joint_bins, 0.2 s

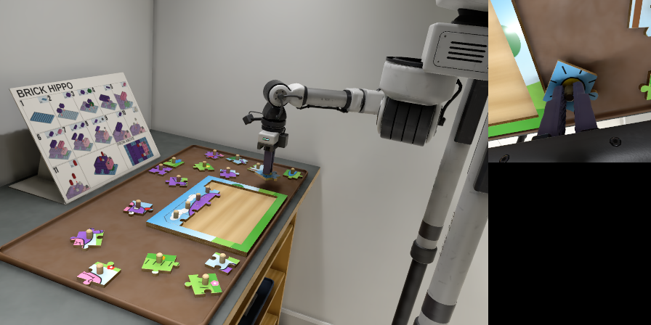R joints 94 84 -93 127 -97 92 32, 570 -197 67, -1 -1 -100, 2 -100 1, 11. Torso joints 607. Base. Camera 273 839 482, 32 -88 -35, -92 -37 10

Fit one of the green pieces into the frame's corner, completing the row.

98 124 132 113 127 131 210 0 128 128 128 128
